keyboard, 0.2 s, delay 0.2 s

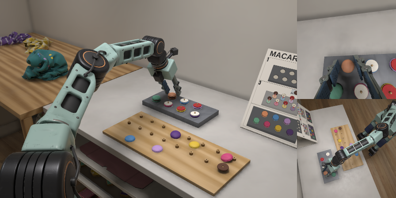R 84 564 1225, 29 84 47, 85 0 -52, 42. Camera 1421, -1 44 90, 100 3 0

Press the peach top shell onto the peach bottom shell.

> a1 r4 s1
